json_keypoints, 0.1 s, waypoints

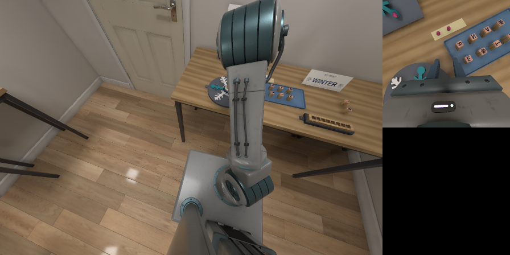R 627 -46 879, 57 -29 -77, -44 -90 0, 32. Base. Head 14 63. Camera -15 166 1407, 44 11 -89, 25 -97 0
{"arm": {"points": [558.1, -11.8, 971.1, 638.3, -22.6, 878.7, 615.0, -69.6, 878.9]}, "base": [0.0, 0.0, 0.000], "head": [0.248, 1.099]}

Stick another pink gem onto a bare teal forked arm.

{"arm": {"points": [601.7, -43.7, 970.3, 683.0, -53.3, 878.7, 660.3, -100.6, 878.5]}, "head": [0.246, 1.092]}
